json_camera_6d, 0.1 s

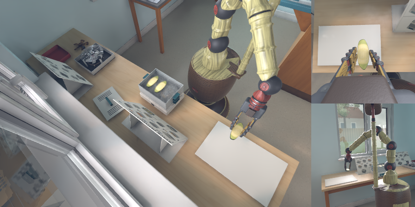R 426 133 869, -15 75 64, -77 -50 40, 43. Base. Camera 1780, -11 -50 -86
{"arm": {"position": [0.426, 0.133, 0.869], "rotation": [-0.618, 0.432, -0.656, -0.771, -0.497, 0.399], "gripper": 0.043}, "base": [0.000, 0.000, 0.000]}

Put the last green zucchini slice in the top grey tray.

{"arm": {"position": [0.372, 0.092, 0.888], "rotation": [-0.622, 0.432, -0.653, -0.766, -0.509, 0.393], "gripper": 0.041}, "base": [0.000, 0.000, 0.000]}
